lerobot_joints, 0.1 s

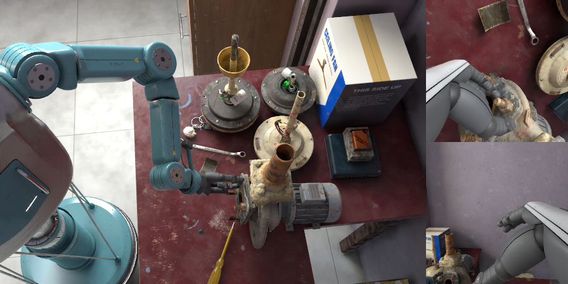R joints 59 46 -26 119 -86 57 -142, 425 -83 555, -12 79 -60, 81 43 40, 96, tips 15 -12 123, 21 106 124, 4 106 125. L joints 27 57 -60 107 4 -79 -79, 443 434 140, 73 67 -15, 13 8 99, 24, tips 15 -20 124, 15 -74 125, 6 -44 70. Torso joints 397. Camera 633 92 1256, -26 32 -91, 78 63 0
{"right_j1.pos": 59.0, "right_j2.pos": 45.7, "right_j3.pos": -26.2, "right_j4.pos": 119.3, "right_j5.pos": -85.6, "right_j6.pos": 57.0, "right_j7.pos": -142.2, "right_grip.pos": 100, "right_thumb_x.pos": 15.0, "right_thumb_y.pos": -12.0, "right_thumb_z.pos": 123.1, "right_index_x.pos": 21.2, "right_index_y.pos": 105.6, "right_index_z.pos": 124.3, "right_middle_x.pos": 4.0, "right_middle_y.pos": 106.3, "right_middle_z.pos": 125.3, "left_j1.pos": 27.2, "left_j2.pos": 56.6, "left_j3.pos": -59.9, "left_j4.pos": 107.3, "left_j5.pos": 3.8, "left_j6.pos": -78.7, "left_j7.pos": -79.4, "left_grip.pos": 25, "left_thumb_x.pos": 15.4, "left_thumb_y.pos": -20.3, "left_thumb_z.pos": 124.4, "left_index_x.pos": 15.0, "left_index_y.pos": -74.1, "left_index_z.pos": 125.2, "left_middle_x.pos": 6.2, "left_middle_y.pos": -44.2, "left_middle_z.pos": 70.4, "t1.pos": 396.9}

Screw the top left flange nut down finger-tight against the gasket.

{"right_j1.pos": 59.0, "right_j2.pos": 45.7, "right_j3.pos": -26.2, "right_j4.pos": 119.3, "right_j5.pos": -85.6, "right_j6.pos": 57.0, "right_j7.pos": -142.3, "right_grip.pos": 100, "right_thumb_x.pos": 15.0, "right_thumb_y.pos": -12.0, "right_thumb_z.pos": 123.1, "right_index_x.pos": 21.2, "right_index_y.pos": 105.6, "right_index_z.pos": 124.3, "right_middle_x.pos": 4.0, "right_middle_y.pos": 106.3, "right_middle_z.pos": 125.3, "left_j1.pos": 26.8, "left_j2.pos": 56.9, "left_j3.pos": -59.9, "left_j4.pos": 107.7, "left_j5.pos": 3.5, "left_j6.pos": -78.7, "left_j7.pos": -79.0, "left_grip.pos": 21, "left_thumb_x.pos": 15.2, "left_thumb_y.pos": -22.3, "left_thumb_z.pos": 124.5, "left_index_x.pos": 15.1, "left_index_y.pos": -71.5, "left_index_z.pos": 125.3, "left_middle_x.pos": 5.7, "left_middle_y.pos": -43.3, "left_middle_z.pos": 74.6, "t1.pos": 396.8}
